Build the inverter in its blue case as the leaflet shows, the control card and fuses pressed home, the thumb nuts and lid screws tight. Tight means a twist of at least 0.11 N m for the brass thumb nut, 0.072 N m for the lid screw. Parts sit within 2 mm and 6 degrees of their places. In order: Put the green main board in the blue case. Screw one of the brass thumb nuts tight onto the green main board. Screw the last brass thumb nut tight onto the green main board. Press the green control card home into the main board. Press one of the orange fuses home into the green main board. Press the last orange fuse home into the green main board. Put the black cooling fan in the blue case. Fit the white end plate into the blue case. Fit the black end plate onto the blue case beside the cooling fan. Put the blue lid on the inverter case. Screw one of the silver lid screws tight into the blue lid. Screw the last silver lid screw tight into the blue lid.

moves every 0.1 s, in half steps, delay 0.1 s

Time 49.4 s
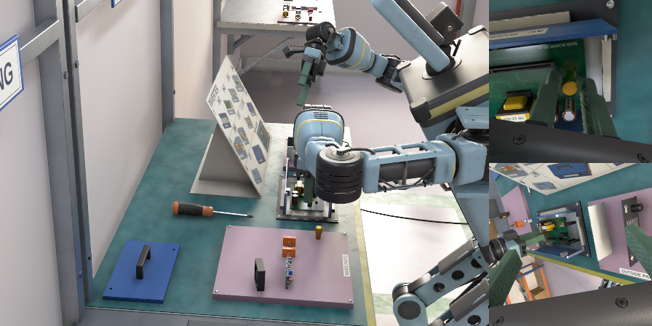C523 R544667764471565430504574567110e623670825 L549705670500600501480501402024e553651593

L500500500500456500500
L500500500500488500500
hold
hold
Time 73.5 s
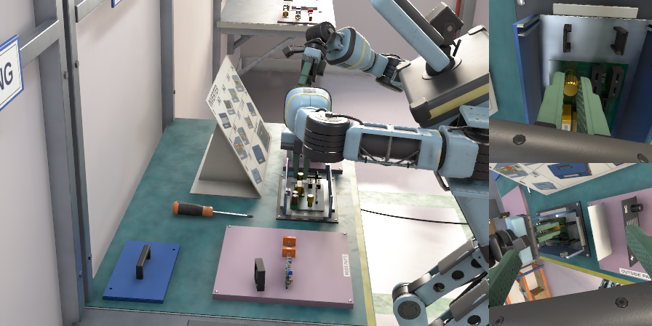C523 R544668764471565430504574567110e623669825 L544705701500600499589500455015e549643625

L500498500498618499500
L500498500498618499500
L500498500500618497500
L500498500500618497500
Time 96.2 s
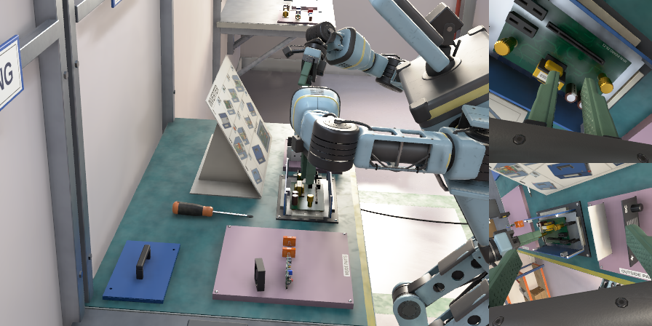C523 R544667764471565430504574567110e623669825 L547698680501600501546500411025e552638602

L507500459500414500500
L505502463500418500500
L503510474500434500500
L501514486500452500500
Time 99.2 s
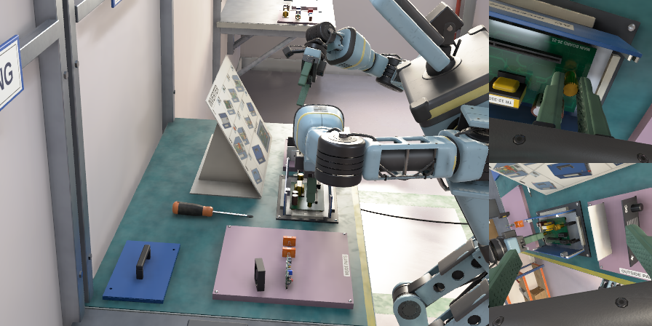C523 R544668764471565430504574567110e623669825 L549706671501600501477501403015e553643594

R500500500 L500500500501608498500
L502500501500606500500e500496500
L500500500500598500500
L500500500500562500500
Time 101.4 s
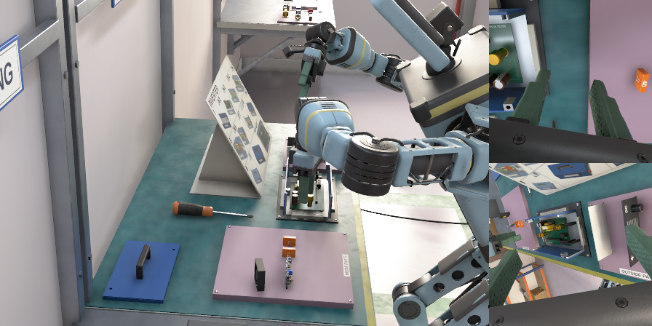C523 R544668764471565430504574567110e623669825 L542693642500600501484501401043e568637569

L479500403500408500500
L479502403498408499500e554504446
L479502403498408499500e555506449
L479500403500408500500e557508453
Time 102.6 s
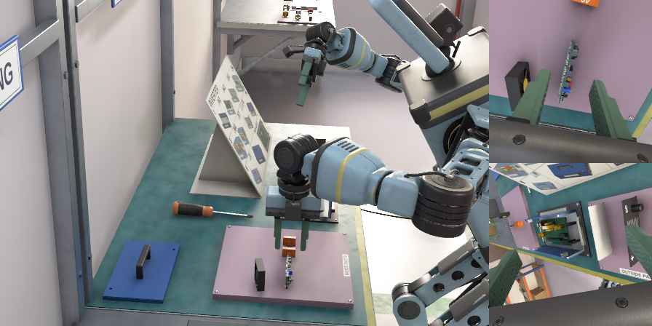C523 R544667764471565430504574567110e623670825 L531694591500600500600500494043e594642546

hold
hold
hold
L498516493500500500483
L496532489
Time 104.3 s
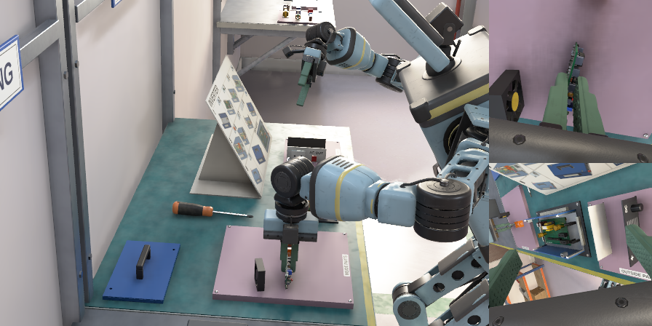C523 R544667764471565430504574567110e623669825 L531706589501600500600499494008e594644546

hold
L500482500
L500460500502500501500
L501436506
L504424514
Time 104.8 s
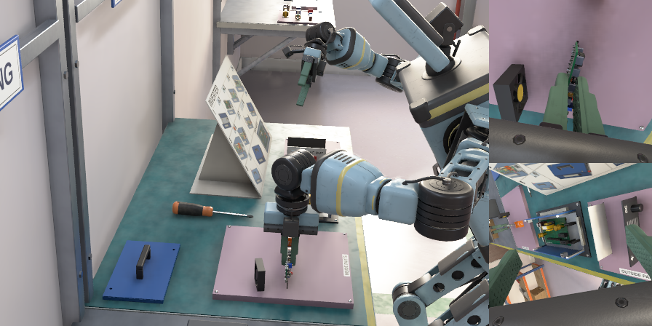C523 R544667764471565430504574567110e623669825 L531698589500600500600500494008e595643546

L508428540
L517444568
L521470587e465476523
L524490597e457478530
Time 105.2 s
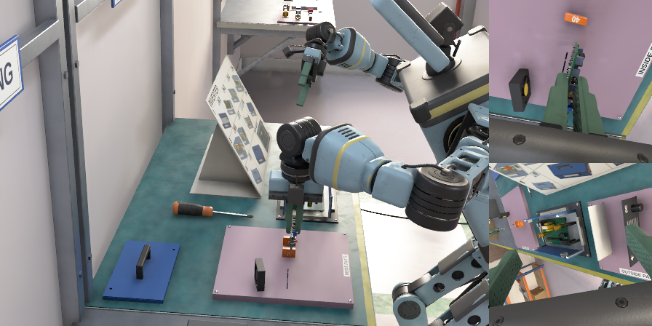C523 R544668764471565430504574567110e623669825 L534686602500600500600500493008e590638549

L523500602e449484536
Re500502500 L523500602e448484540
L523502602e447484545
L525502601e446482554
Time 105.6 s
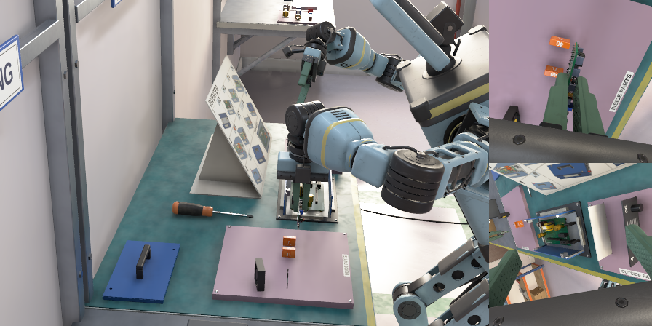C523 R544668764471565430505574567110e623669825 L539686624500600500600500494008e579635558

L524498603
L524500600
L524498600
L524500600e449482577
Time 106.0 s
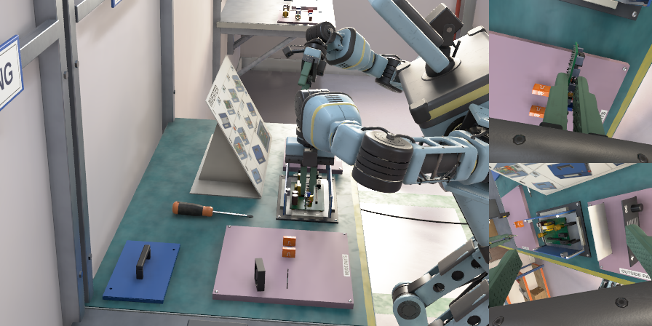C523 R544667764471565430504574567110e623670825 L545686646501600500600499494008e567631572

L523500602e453482583
L523500602e457484587
L524500600e462490590
L524502600e468490593
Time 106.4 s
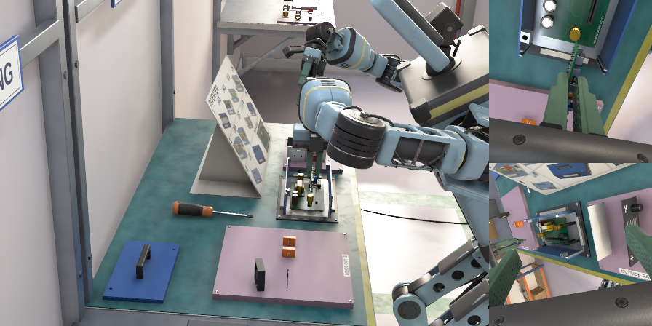C523 R544668764471565430504574567110e623669825 L550686668501600500600499494008e557627591

L523516594e473496589
L519528581
L512542551
L505546522
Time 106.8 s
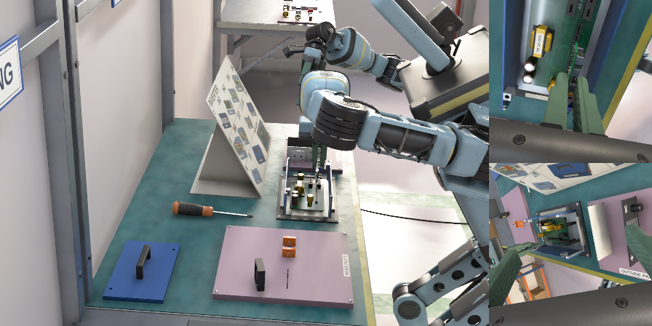C523 R544668764471565430504574567110e623669825 L554692684501600500600499494008e552629608

L501528506
L498510499
hold
hold
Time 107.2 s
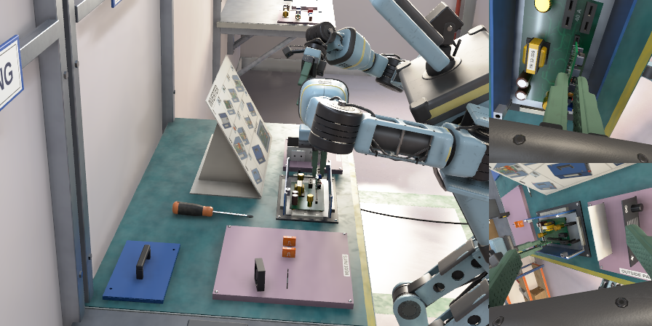C523 R544667764471565430504574567110e623669825 L554695685501600500600499494008e552631608

L501512498499500502500
L503526500497500503500
L502528501497500503500
L502520501
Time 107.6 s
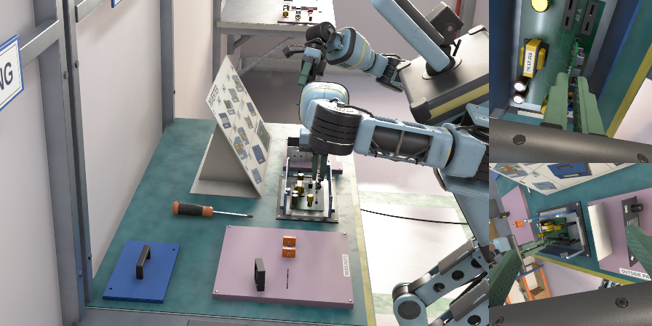C523 R544668764471565430504574567110e623669825 L554699685499600499600500494008e551633610

L501512498
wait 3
L499498502
hold
hold
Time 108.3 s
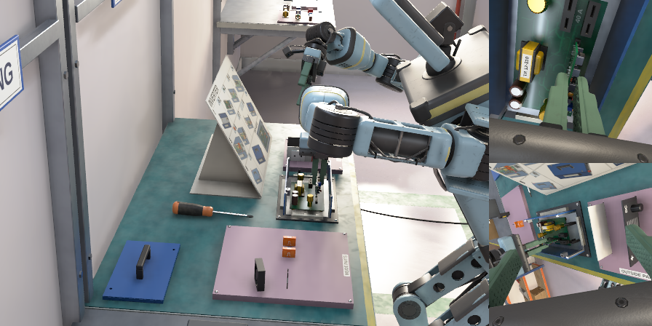C523 R544668764471565430504574567110e623669825 L554701685499600499600501494008e551633610

hold
L500508500
L500514500
L500516500
L500520500
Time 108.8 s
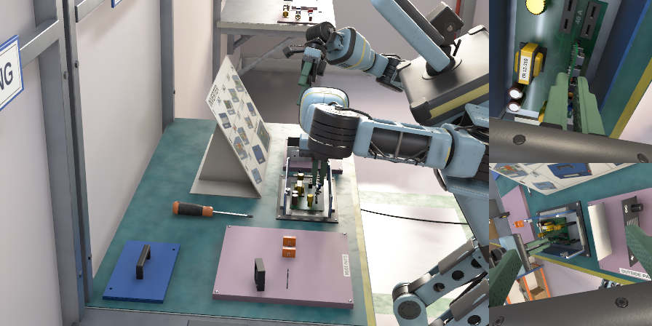C523 R544667764471565430504574567110e623669825 L555702685499600499600501494008e551634610

L500526500
L498530499
hold
hold
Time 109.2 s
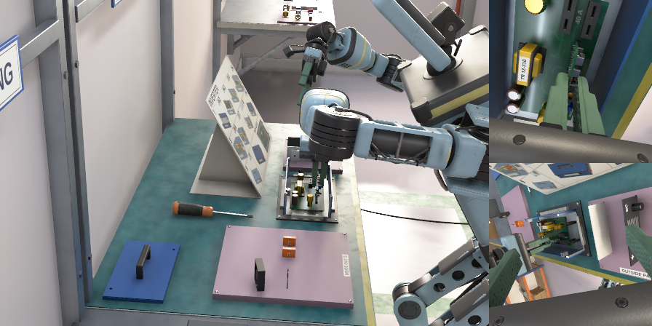C523 R544667764471565430504574567110e624669825 L555703685499600499600501494008e551635610

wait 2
L500512500
L500504500500502500511
L500502500
L500500500500500500500
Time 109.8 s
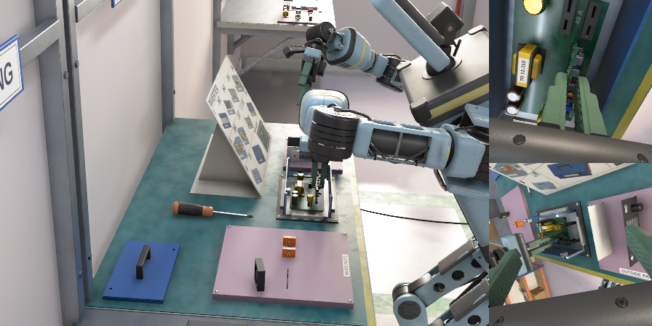C523 R544668764471565430504574567110e623669825 L555704685499600499600501493019e551635610

hold
hold
hold
L500482500
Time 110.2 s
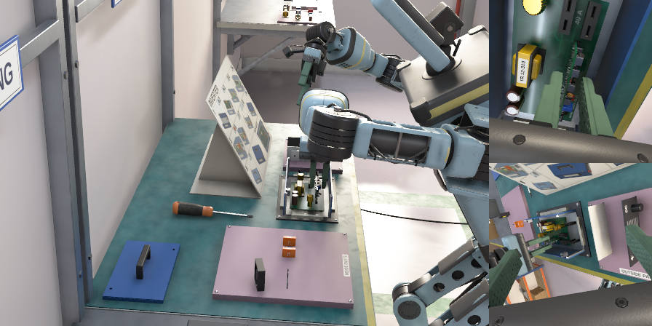C523 R544667764471565430504574567110e623669825 L555704685499600499600501493019e551635610

L498462496500498500514e506472492
L493448476500486500500
L488448451501470498500
L481466425501454498500
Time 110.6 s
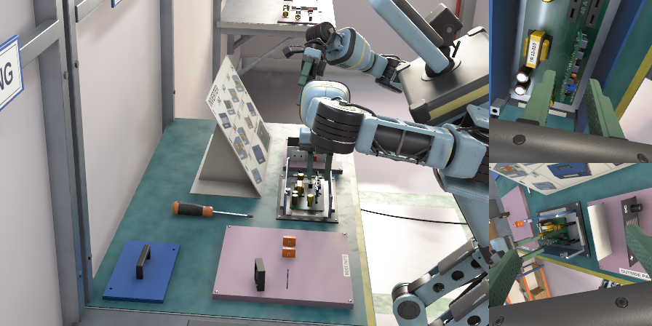C523 R544667764471565430504574567110e623670825 L553694680499600499600501504033e553629604

L477488406500444500500
L474498396500440500500
L474500396500440500500e540502404
L474502396500440500500e547500409
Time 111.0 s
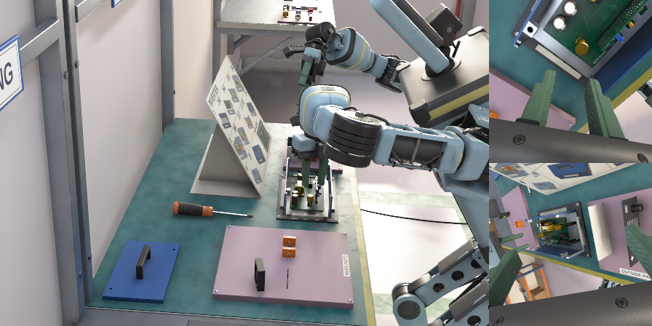C523 R544667764471565430504574567110e623669825 L548692659500600499589500546033e560629583

L473500397502438501500e550504417
L476500397500438500500e555508418
L476500397500440500500
L473500397500440500500
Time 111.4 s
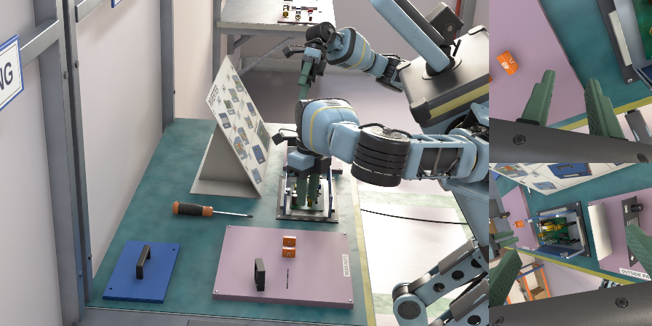C523 R544667764471565430504574567110e623669825 L542692636500600500559500581033e572631566

L473500397500440500500
L475502399500440500500
L478506404500444500500
L483520432500460500500e533514473
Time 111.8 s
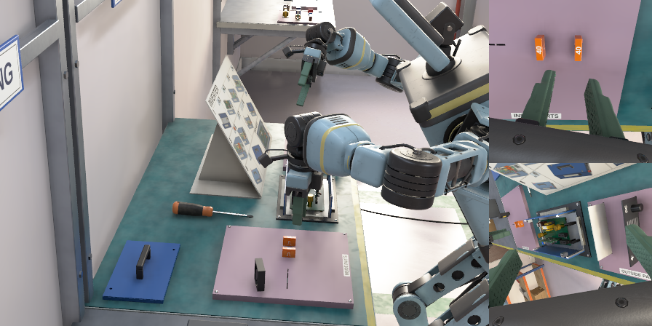C523 R544667764471565430504574567110e623669825 L537693615500600501518499598033e584635554

L489532463499478502500e515510489
L496524486499492502500e507504495
hold
L500498500500500500500
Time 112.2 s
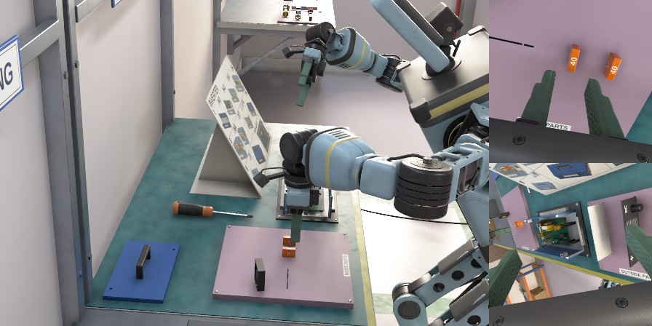C523 R544668764471565430504574567110e623669825 L535697610500600500508500600033e586636552

hold
L497504500
L487524503
L480546502499498502500
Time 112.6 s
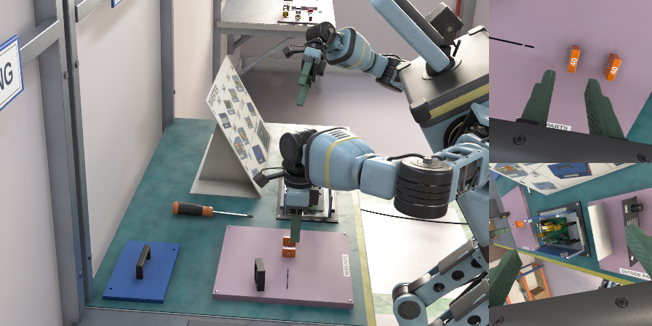C523 R544667764471565430504574567110e623669825 L534699610500600500508500600033e585637552

L483554502
L493548502
L500528500
hold
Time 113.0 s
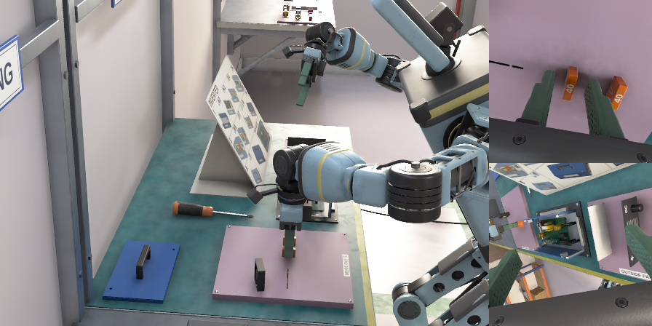C523 R544668764471565430504574567110e623669825 L532709610500600500507500600033e583640554

L500500500
L500500500500500500468
hold
hold
hold
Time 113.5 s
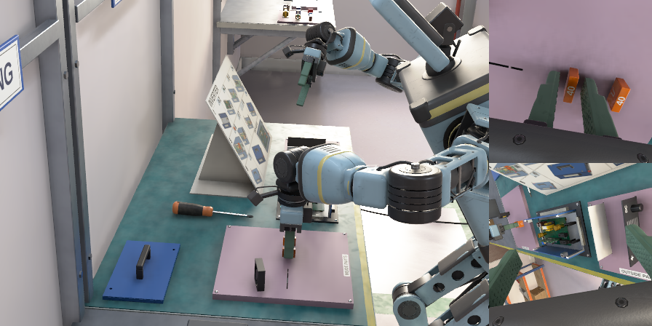C523 R544668764471565430504574567110e623669825 L532709610500600500507500600010e583640553

hold
hold
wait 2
L500482500
L500460500
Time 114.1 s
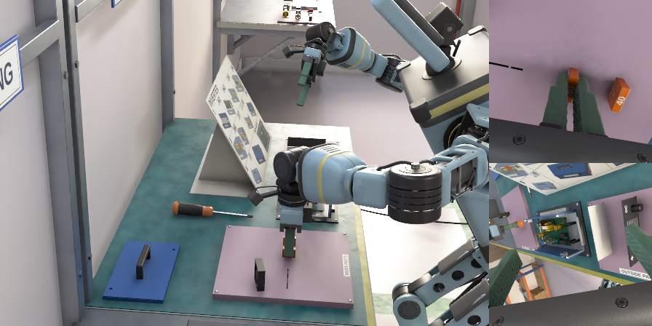C523 R544668764471565430504574567110e623669825 L532707610500600500507500600008e583640553

L500438503
L502426510500504500500e503470503
L509424536501518498500e493462512
L518434564501532498500
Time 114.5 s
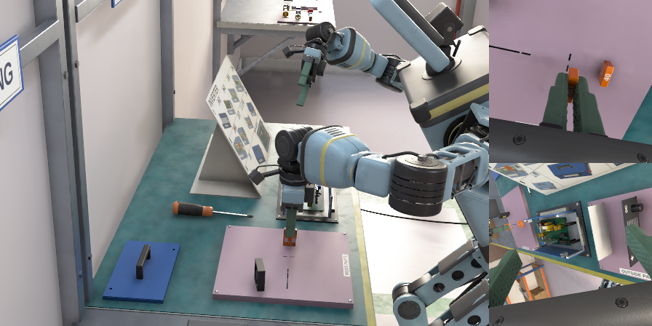C523 R544667764471565430504574567110e623669825 L533693613499600501512500599008e583634554

L524462587500544500500
L527486603500550500500
L529498607500552500500
L529502607501554498500e445482566
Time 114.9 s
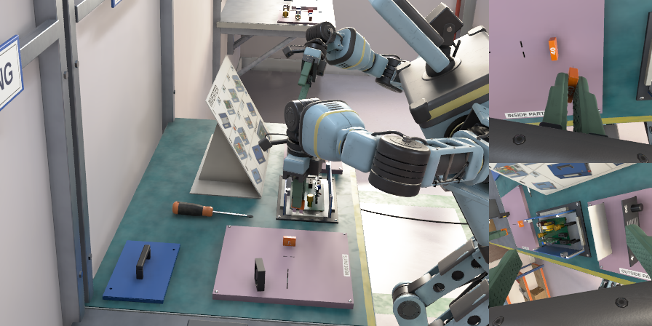C523 R544668764471565430504574567110e623669825 L539688634500600500546500589008e573630565

L529502607501554498500
L529500607500552500500
L527500605500552500500
L527500605501554498500e456490588
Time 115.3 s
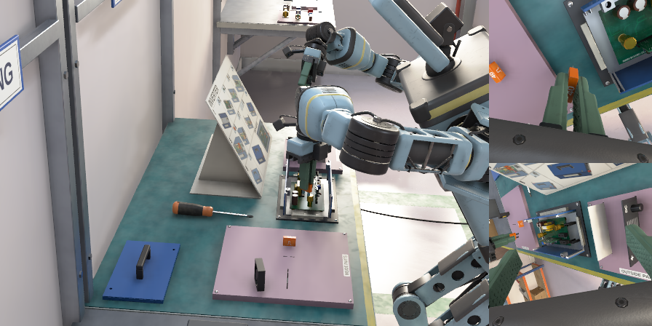C523 R544668764471565430504574567110e623669825 L545688657500600500577500563008e562627582

L529500607501554498500
L529500607500552500500
L529502607500552500500
L527502605500554500500
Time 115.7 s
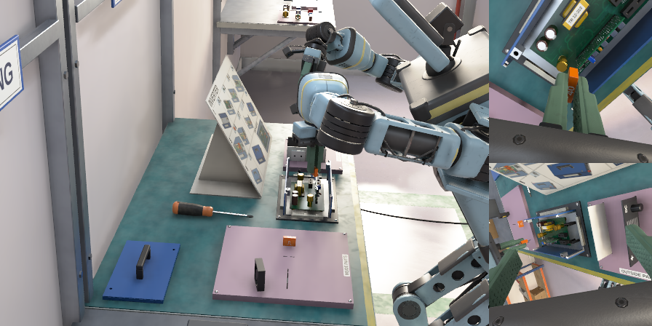C523 R544668764471565430504574567110e623669825 L552688680501600500596499528008e554626603

L527508603503552500500e486504602
L525518593503546500500
L517534561500532500500
L507544529500516500500
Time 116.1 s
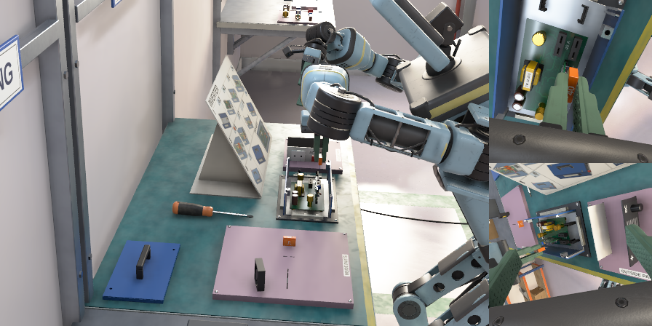C523 R544668764471565430504574567110e623669825 L557692699501600500600499494008e551629622

L501530508
L500510500
hold
hold
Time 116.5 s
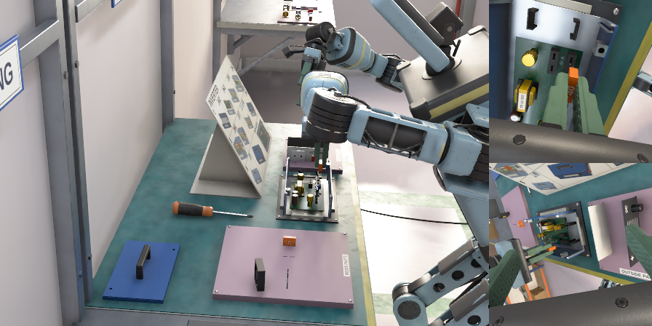C523 R544667764471565430504574567110e623669825 L557696700501600500600499492008e551631624

L498512499
L498526499502500501500
L498528499
L498520499
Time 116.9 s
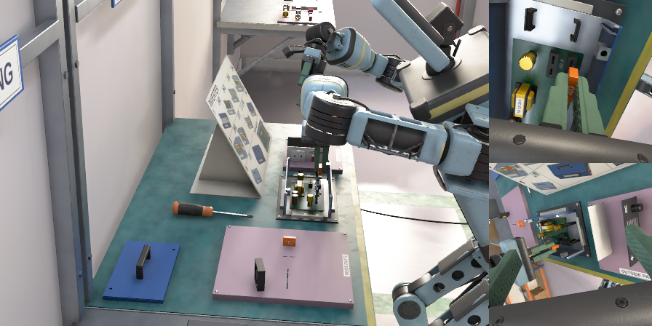C523 R544668764471565430504574567110e623669825 L557700700501600501600499492008e550633623

L500510500
hold
hold
L500508500
L500518500
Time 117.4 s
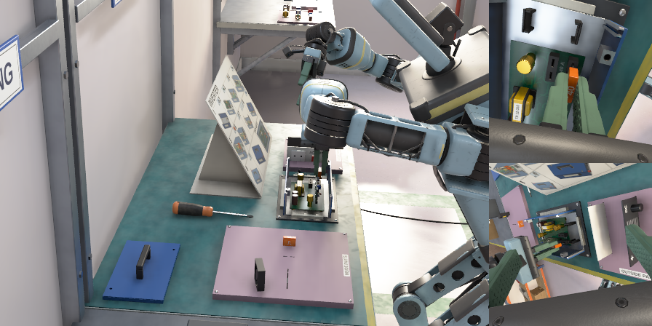C523 R544668764471565430504574567110e623669825 L557701700501600501600499492008e550634623

L500522500
L500522500
L500524500
L500528500500500497500
